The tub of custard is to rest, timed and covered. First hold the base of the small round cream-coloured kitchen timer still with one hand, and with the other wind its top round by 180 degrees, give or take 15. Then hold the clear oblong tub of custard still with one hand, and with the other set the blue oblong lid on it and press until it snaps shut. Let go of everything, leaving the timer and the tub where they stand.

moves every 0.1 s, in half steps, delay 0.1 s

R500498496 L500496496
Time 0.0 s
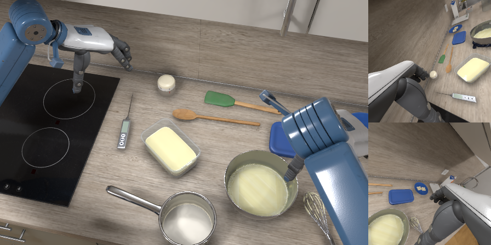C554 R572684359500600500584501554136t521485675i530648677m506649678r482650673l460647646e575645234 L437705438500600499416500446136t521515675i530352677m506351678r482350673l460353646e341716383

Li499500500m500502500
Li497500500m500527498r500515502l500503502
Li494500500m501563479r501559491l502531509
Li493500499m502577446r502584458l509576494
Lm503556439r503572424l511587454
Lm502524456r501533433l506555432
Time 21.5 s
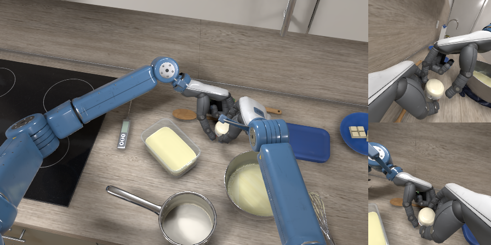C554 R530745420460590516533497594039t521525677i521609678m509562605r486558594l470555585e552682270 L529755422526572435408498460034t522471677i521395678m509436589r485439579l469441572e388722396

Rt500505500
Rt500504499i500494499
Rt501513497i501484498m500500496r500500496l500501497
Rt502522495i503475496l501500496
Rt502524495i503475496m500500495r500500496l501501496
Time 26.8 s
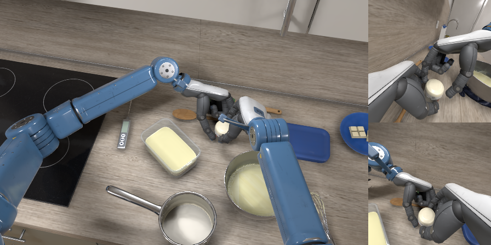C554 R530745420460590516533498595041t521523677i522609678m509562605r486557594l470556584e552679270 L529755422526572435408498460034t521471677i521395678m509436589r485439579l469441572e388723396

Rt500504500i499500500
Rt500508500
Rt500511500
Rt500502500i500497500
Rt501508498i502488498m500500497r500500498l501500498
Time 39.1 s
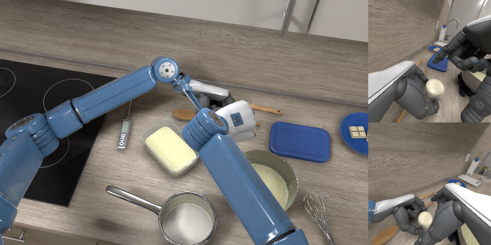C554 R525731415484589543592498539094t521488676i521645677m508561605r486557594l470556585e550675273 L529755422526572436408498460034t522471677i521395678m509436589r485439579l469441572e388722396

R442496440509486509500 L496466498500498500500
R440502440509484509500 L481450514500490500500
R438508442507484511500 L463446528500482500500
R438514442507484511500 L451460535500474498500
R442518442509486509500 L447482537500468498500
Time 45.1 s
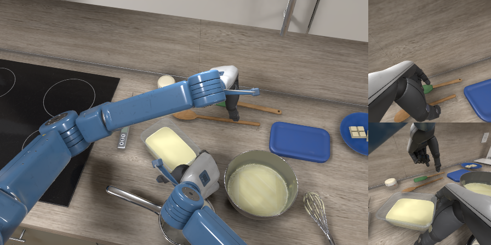C554 R495754390462579549582504558094t521488676i521645677m508561605r486557594l470556585e560698252 L540730430528596500490504401049t521482677i521386678m509438605r486443594l469444584e412720397

L596484452502512516500e615472484
L594486452502512516500e614470478
L588492457501510514500e604472473
L577498466501506508500e582478474
L560500478
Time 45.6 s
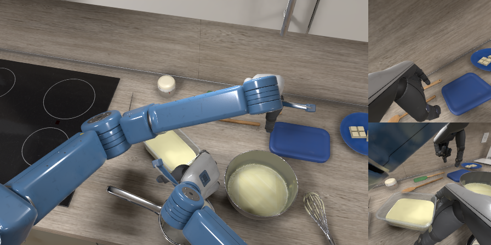C554 R495754390462579549582504558094t521488676i521645677m508561605r486557594l470556585e560698252 L565728418513599499479502402049t521482677i521386678m509438605r486443594l469444584e443713393

L539500488
L521500494502500498500
hold
L500498496
hold
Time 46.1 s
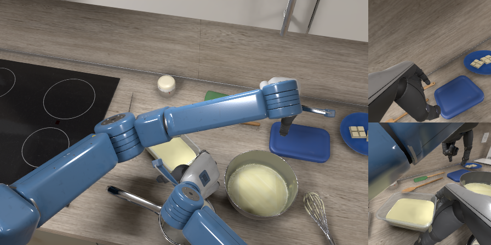C554 R495754390462579549582504558094t521488676i521645677m508561605r486557594l470556585e560698252 L573728416512599499478502402049t521482677i521386678m509438605r486443594l469444584e453710389

hold
Li500499500m500500501
Lt500507501i502491501m499499512
Lt500519502i506479502m498483546
Lt500525500i509476501m498454565
Lt500525497i508480499m501425555
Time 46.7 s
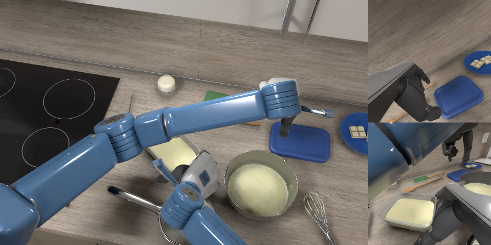C554 R495754390462579549582504558094t521488676i521645677m508561605r486557594l470556585e560698252 L573728416512599499478502402062t521490678i523375680m508437623r486443594l469444584e452710389

Lt500516497i507486497m502433527
Lm502458505
Lm501482499
hold
L500496496m500497500e504490504
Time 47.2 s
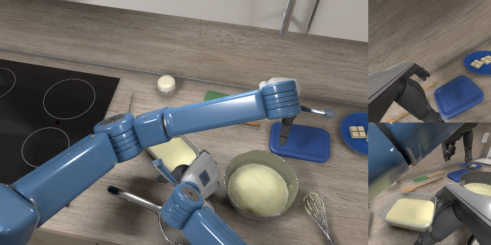C554 R495754390462579549582504558094t521488676i521645677m508561605r486557594l470556585e560698252 L573728416513599499478502402136t521515675i534351677m509354678r486443594l469444584e452710389

Le498472516
Le491456527
L498496500e487450529
Le490452525
Le492450523
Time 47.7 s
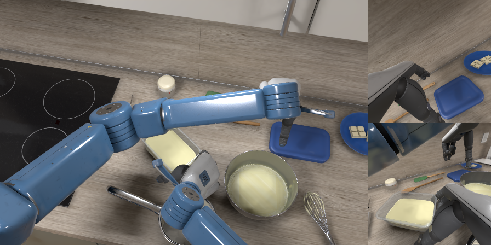C554 R495754390462579549582504558094t521488676i521645677m508561605r486557594l470556585e560698252 L573729416512599500478503402136t521515675i534351677m509351678r486443594l469444584e449702394

Le492452521
L498494498e494452519
Le494446519
Le496444517
Le499450512
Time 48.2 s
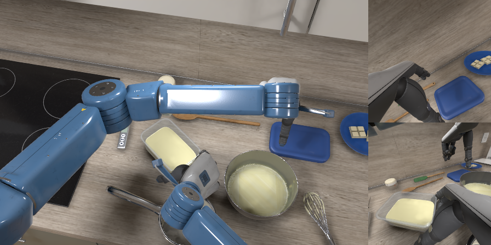C554 R495754390462579549582504558094t521488676i521645677m508561605r486557594l470556585e560698252 L573729416512599500478503402136t521515675i534351677m509351678r486443594l469444584e446688401

L498496498
L498496498498500500500
hold
hold
L509502493t500498501i500503501m500503500
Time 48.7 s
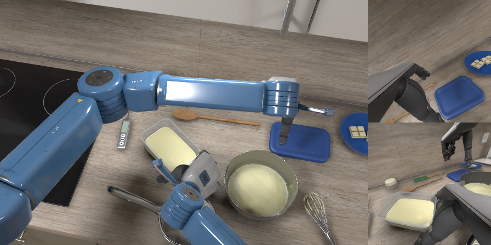C554 R495754390462579549582504558094t521488676i521645677m508561605r486557594l470556585e560698252 L573728416512599499478502402136t521515675i534351677m509351678r486443594l469444584e445682403

L523508490
L539516486
L547522483502502500500
L549524483e548504473
L547526485502502498500
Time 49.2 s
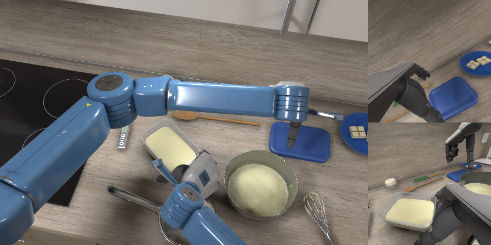C554 R495754390462579549582504558094t521488676i521645677m508561605r486557594l470556585e560698252 L581732414512599499477501403136t521513676i534354678m509353678r486443594l469444584e452683399

L537534486
L525546489
L516554494
L510554495
L502548496
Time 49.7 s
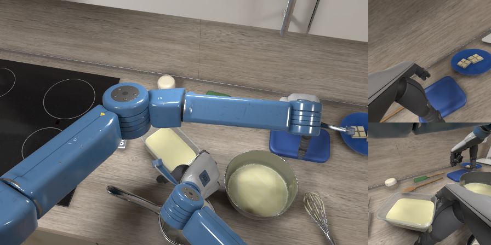C554 R495754390462579549582504558094t521488676i521645677m508561605r486557594l470556585e560698252 L590744411512599499476502403136t521513676i534354678m509353678r486443594l469444584e460687393

L500538496
L498524498
L498516496e509506493
Le510498495
L500498498
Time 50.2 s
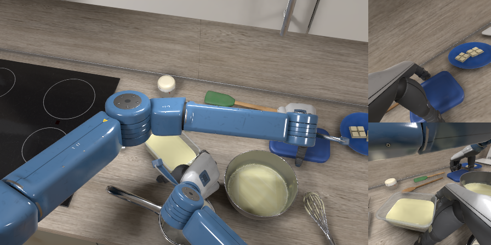C554 R495754390462579549582504558094t521488676i521645677m508561605r486557594l470556585e560698252 L590754411512599499477502403136t521513676i534354678m509353678r486443594l469444584e460692392

hold
hold
Rt500502500i500498500 Lt500497501i500501500m500502500
Rt500506500i500495500 L500496498t500494501i500505500m500506500
Rt500509500i500492500 Lt500491500i500508500m500509500
Rt500510500i500491500 Lt500490500i500509500m500510500
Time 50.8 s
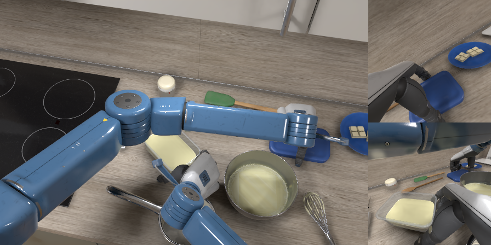C554 R495754390462579549582504558089t521491677i521642678m508561605r486557594l470556585e560698252 L591754412513599499477502403133t521510677i533356678m509356678r486443594l469444584e460692392

Rt500510500i500490500 Lt500490499i500510500m500510500
Rt500510500i500490500 Lt500499500i500501500m500501500
Rt500511500i500490500 Lt500494502i500500501m500501501r500500498l501500499
R498496496t500511500i500501500 Lt500490502i500502501m500502500r500500496l501499496
Rt500501500i500497501r500500499l500500499 L500496496t500488502i500504501m500504500r500500496
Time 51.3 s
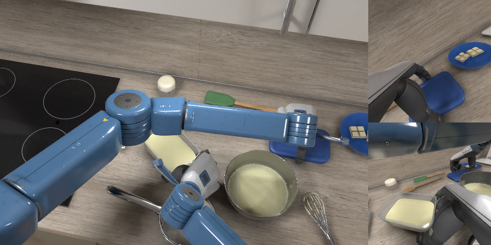C554 R495754390462579549582504558066t521507677i521628678m508561605r486557594l470556585e560698252 L591754412513599499477502403122t522506676i534362678m509362678r486443593l469444584e460692392

Rt500502500i500492501m501500498r500501497l500500497 Lt500490501i500505501m500506500r500500496l501499496
Rt501504501i501485501m501500495r500500496l501500496 Li500506501r500500496l501499497
Rt501507500i501488500r500500496l501501496 Lr500499496l501499497
Rt501510500i501490500m500500495r500500496l501501496 Lr500499496l500499497
Rt500511500m500500495r500500496l501501496
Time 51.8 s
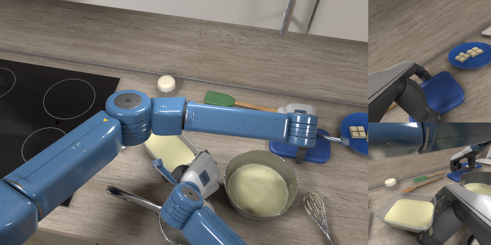C554 R495754390462579549582504558064t521508677i521624678m509561601r486557590l470556581e560698252 L591754411513599499477502403120t521504677i534362678m509362678r486443587l470443578e460692392

Rt500512500i501490500r500501496 Li499505501r500499496l500499497
Rm500500496r500501496l500501497
Rm500500496r500501496l500501497 Lr500499496l500499497
hold
Ri501490500m500501496r499501496l500501497 L498494496t501488502i500506501m500506500r499498498
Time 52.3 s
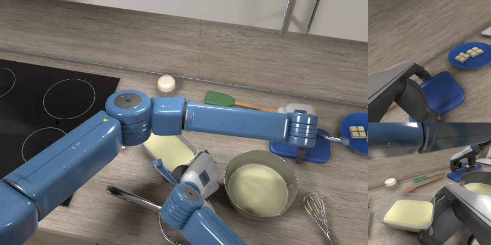C554 R495754390462579549582504558060t521511677i521623678m509562594r486558584l470558576e560698252 L591754411513599499477502403120t521504677i533362678m509362678r486442582l469441574e460692392

L498474496t501485502i500507501m500508500
L496450498r499498499
Rm500502498r500502499l500501499 L478426502500502500500t500484502i499508501r500498499
L457414508500504500500
L435416517500508500500e446468540
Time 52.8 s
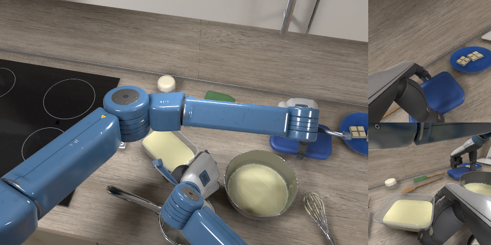C554 R495754390462579549582504558060t521511677i521622678m509563590r486559580l469559573e560698252 L589745412513599499476502403120t522503677i534363678m509362678r486440580l469441573e458688394

L421428518498510502500e430468543
Rt501510500i501489500r499501499 L409446519498512502500e416478543
L403460520498516502500
L398474520498520502500
L395480519498520502500
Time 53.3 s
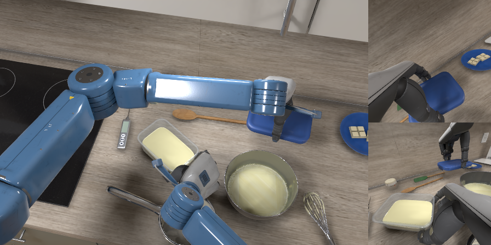C554 R495754390462579549582504558060t521512677i521622678m509564589r485561579l469560572e560698252 L567728417513599499467504406119t522503677i533363678m509362678r486439579l469441573e436682406

L393482519498520502500
L393484517496522502500e381484520
L393486513496522500500e379478514
L392488507498520500500
L391494497498520500500
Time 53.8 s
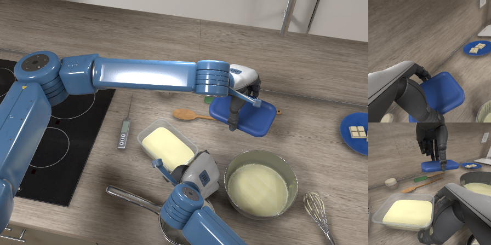C554 R495754390462579549582504558060t521512677i521621678m509564589r485561579l469560572e560698252 L539724423512599496449503414119t522503677i533363678m509362678r486439579l469441573e402678413

L392498487498520502500
L392502483498518502500
L394502481498518500500
L393502479498518500500
L395504470498516502500
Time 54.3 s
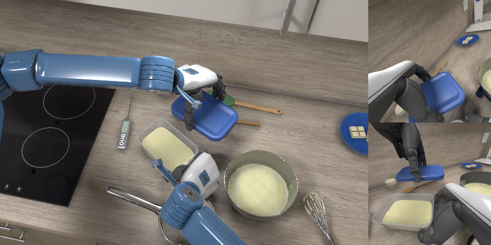C554 R495754390462579549582504558059t521512677i521621678m509564589r485561579l469560572e560698252 L513724421512599495436504423119t522503677i533363678m509362678r486439579l469441573e369671410

L403510453496512502500
L418516440496510500500
L438524440498508500500
L457528448498506502500
L480528462
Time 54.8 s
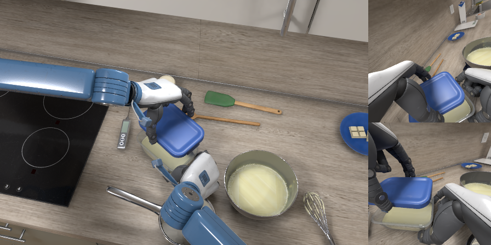C554 R495754390462579549582504558059t521513677i521621678m509564589r485561579l469560572e560698252 L486728408512599494427504432119t522503677i533363678m509362678r486439579l469441573e343662401

L496524476
L501512488
hold
L500496496
hold
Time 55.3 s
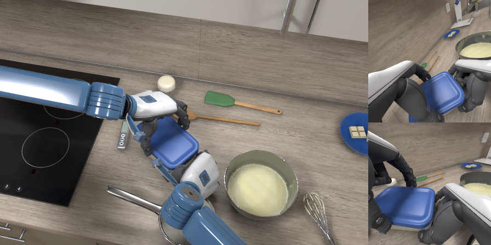C554 R495754390462579549582504558058t521513677i521620678m509564589r485561579l469560572e560698252 L484733403510599492426503433119t522503677i533363678m509362678r486439579l469441573e342661400

Rt501507500i500493500
Rt500502500i500498500 L500488500
Rt500499500i500501500 L498480504
L499470510
Rt500499500i500501500 L500464516
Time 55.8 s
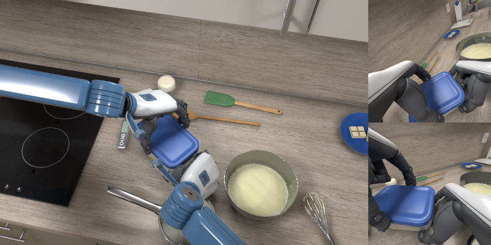C554 R495754390462579549582504558059t521512677i521621678m509564589r485561579l469560572e560698252 L484732404510599492426502433119t522503677i533363678m509362678r486439579l469441573e342661400

Rt500499500i500501500 L500466522
Rt500496500i500503500 L499470526
R498498498502498500500t500493500i500507500m500499505r500499502l501498503 L499474526
R498496498504494500500t500490500i500509500m500497510r500499505l500498504 L500478520
R496496498506492499500t500490500i500510500m500497511r501495507l501497508 L499484512
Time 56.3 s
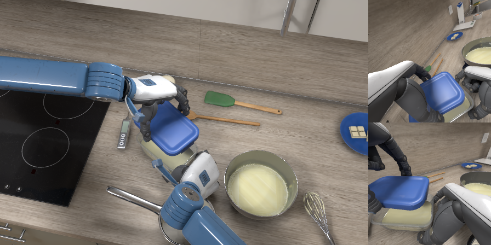C554 R495754390462578549581503558065t521508677i521625678m509564590r485560580l469559573e560698252 L484724411510599492425502433119t522503677i533363678m509362678r486439579l469441573e341660399

R496494498506492499500m500499510r500498508l501499504 L501488506
R496496498506492499500m500500507r500500506l501500503
R498496500506492499500r500501505l500500502
R498496500506492499500r500500503
R498496498504494500500r500500503l500500502
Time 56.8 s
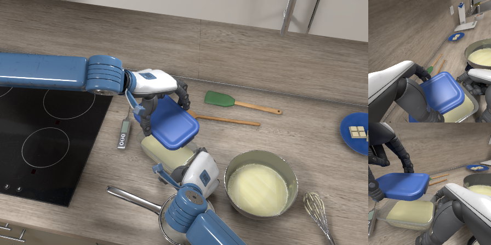C554 R494753391459577549577500564079t521498677i521635678m509561604r486558590l469557579e562698250 L484722413510599492426502433119t522503677i533363678m509362678r486439579l469441573e341660399

R498496498r500500502l501500502
Rr500500502l501500502
L498496498
Rm500500501l500499502
Lt500485501i501508501
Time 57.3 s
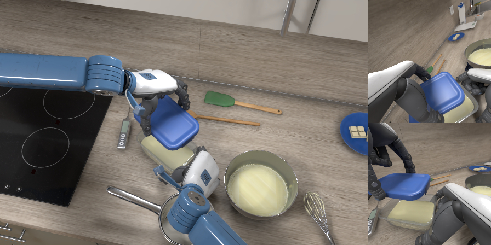C554 R494753391458576549575499566079t521498677i521635678m509561605r486557594l469557583e562698249 L484722413510599492426502433119t522503677i533363678m509362678r486439579l469441573e341660399

Rl501499501
Rt501496500i501504500
R502496498
R500496500
R498496502502496500500
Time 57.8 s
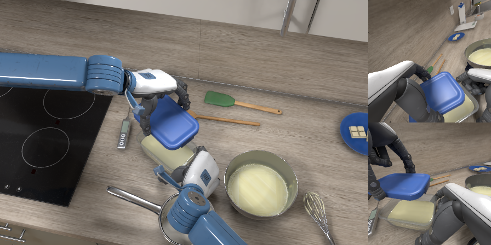C554 R494753391458576550575499566084t521495677i522639678m509561606r486557594l470556584e562698249 L484722413510599492426502433119t521503677i534363678m509362678r486439579l469441573e341660399

R496496500i500499500
hold
R498498498500500502500
hold
R500498496500500500500
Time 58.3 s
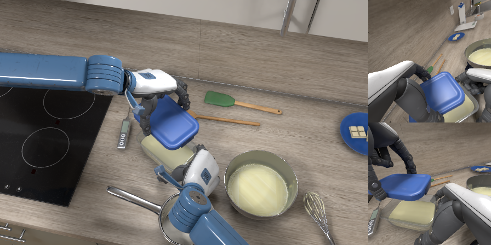C554 R493752392457575549574498568085t522494677i522638678m509561606r486557594l470555584e562698249 L484722413510599492426502433119t521503677i534363678m509362678r486439579l469441573e341660399

R500496496t500503500i500496500
Rt500506500i500493500
Rt500509500i500490500
Rt500510500i500501500
Rt500511500
Rt500510500
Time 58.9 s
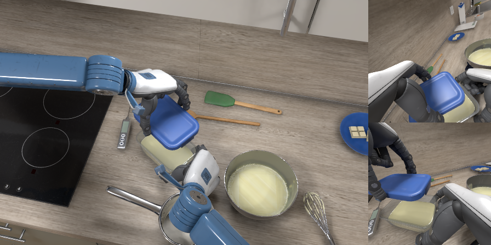C554 R493752392456575549574499568074t522502677i522631678m509561606r486557594l470555584e562698249 L484722413510599492426502433119t521503677i534363678m509362678r486439579l469441573e341660399

Rt500504500i500499500
Rt499500500i500494501m500500499r500500499l500500499
Rt500503500i500490501m500500496r500500496l500500497 Lt501485502i499507501m499508500
Rt500506500i500489501m500499495l501500496
Rm500500495r500500496l501501496
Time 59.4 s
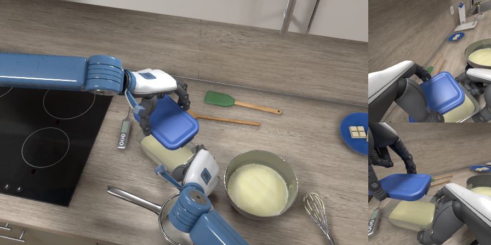C554 R493752392456575549574499568066t521510677i522632679m509561604r486557593l470556583e562698249 L484722413510599492426502433119t521503677i534363678m509363678r486439579l469441573e341660399

Rt500509500i500491501m500500495r500500496l501501496
R498498496m500500495r500500496
Ri500491501m500500496r500501496l500501497
R498498496m500500496r500501496l500501497
Rm500500496r499501496l500501497
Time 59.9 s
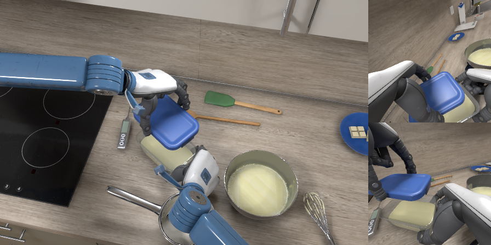C554 R493752392456575549574499568064t522510677i521630679m509561596r486557586l470557577e562698249 L484722413510599492426502433119t522504677i534363678m508363678r486439579l469441573e341660399

Rm500500496r499501496l500501497
hold
Rm500501497r500502497l500501498
R500498496
Rm500502498r500502498l500501499
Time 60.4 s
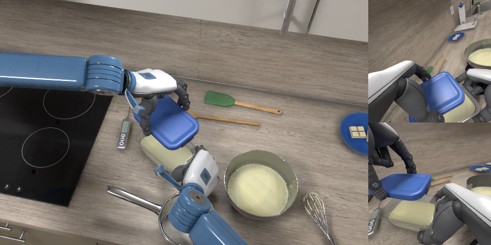C554 R493752392456575549574499568064t522510677i521630679m509562591r486559581l469559573e562698249 L484722413510599492426502433119t522504677i534363678m508363678r486439579l469441573e341660399

hold
hold
hold
L498508484500498500500
R500498496502500502500 L497520472
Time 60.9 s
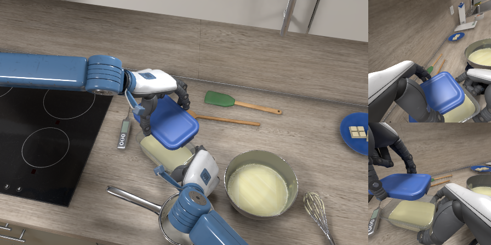C554 R493752392456575549574499568065t522510677i521630679m509563589r486560579l469560572e562698249 L484722413510599492426502433119t522504677i534363678m508363678r486439579l469441573e341660399

R500498496504500504500 L496528464500496498500
R500498496504500504500 L496530464
R500498496504500504500 L497534466500498498500
L497532472500498500500
L498524480
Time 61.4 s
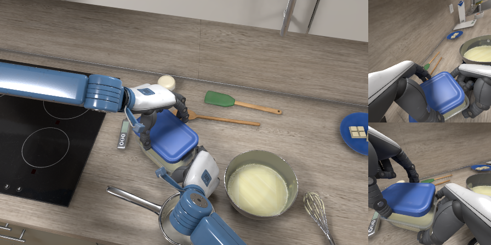C554 R493752392455573551574499568065t521510677i521630679m509563589r486560579l469560572e562700248 L483730405512599492428503431120t522503677i534363678m508363678r486439579l469441573e341660399

R500500498 L499516488
hold
hold
hold
L500502498
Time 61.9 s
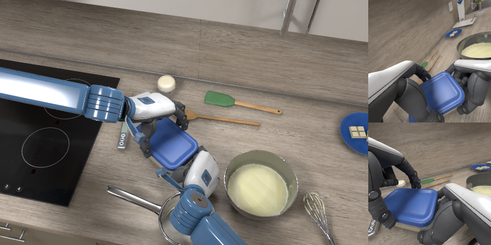C554 R493752392455573550574499568065t521510677i521630679m509563589r486560579l469560572e562700248 L483734403512599492428503431120t522504677i534363678m508363678r486439579l469441573e341661399

L500506498
L500506498498500498500
L500504498
L500502498
hold
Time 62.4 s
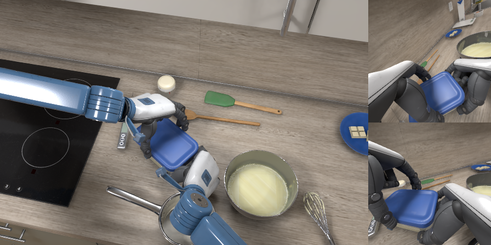C554 R493752392455573550574499568065t521510677i521630679m509563589r486560579l469560572e562700248 L483736403512599491428503431120t522504677i534363678m508363678r486439579l469441573e341661399

hold
hold
L500498496
L500502496
L500504496
L500504498
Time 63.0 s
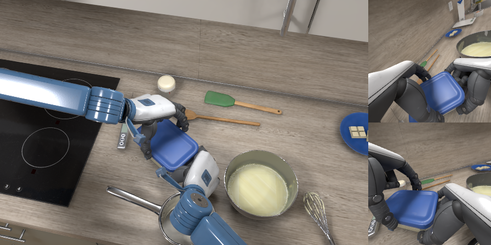C554 R493752392455573550573499568065t521510677i521630679m509563589r486560579l469560572e562700248 L483737403512599491428503431120t522504677i534363678m508363678r486439579l469441573e342661400

L500504498
L502504496
Lt499484501i499508501m501508500
L500504496
hold
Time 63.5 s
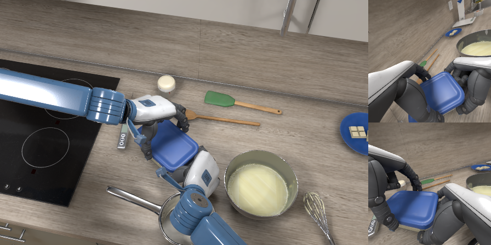C554 R493752392455573551574499568065t521510677i521630679m509563589r486560579l469560572e562700248 L484738403512599491428502431119t522503677i533363678m509363678r486439579l469441573e342662400

L499500494
L497498494502500500500
Rt499509500i501491501
L500498498
L500502498t501485502
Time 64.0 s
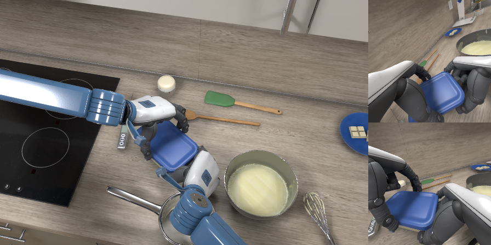C554 R493752392455573551574499568065t521510677i521630679m509563589r486560579l469560572e562700248 L483738403512599491428503431119t521503676i533363678m509362678r486439579l469441573e342662400

L502504498
L502504496
L500504496
L500504496
L502504496
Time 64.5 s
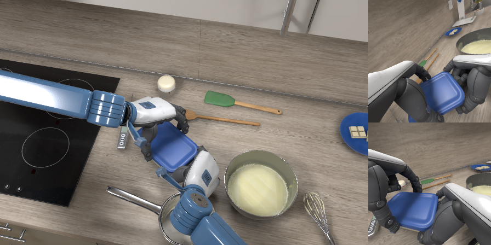C554 R493752392455573551574499568065t521510677i521630679m509563589r486560579l469560572e562700248 L483740403512599492428503431120t521504677i533363678m509363678r486439579l469441573e342662400

L500504496500498500500
L500506496
hold
L500506496502500500500
hold
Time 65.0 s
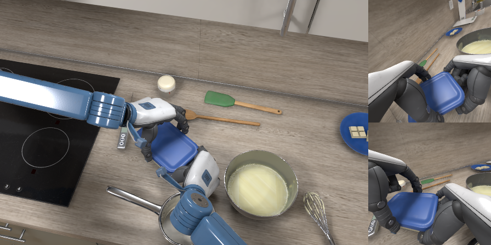C554 R493752392455573551574499568065t521510677i521630679m509563589r486560579l469560572e562700248 L484740403513599492429504430120t521504677i533363678m509363677r486439579l469441573e342662400

Lt502483502i499507501
R500498498500500500500 L500498498
hold
hold
hold
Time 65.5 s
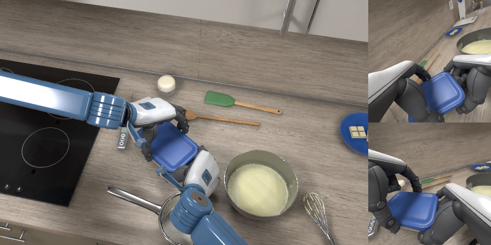C554 R493752392455574550574499568065t521510677i522630679m509563589r486560579l469560572e562699248 L484740403513599493429504430120t522504677i533363678m509363677r486439579l469441573e342662400

hold
Lt501484502i500506501m499507500
Rt501508500i500490500 Lt501493501i500503500m500503500
Lt500501500i499500500m501500500
Li500499500m501499500
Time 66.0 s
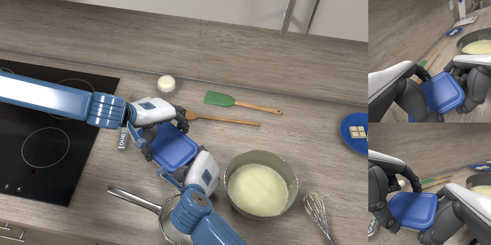C554 R493752392455574550574499568065t521510677i522630678m509563589r486560579l469560572e562700248 L484740403513599493429504430120t522505677i533363678m509363677r486439579l469441573e342662400

Lm500499500
Lt500500501i500499500
Lt500501500i500498500m500498500
Lt500501500m500498500
hold
Lr500501501l500501501
Lr500502506l501503504
L500492496r500502505l500502504
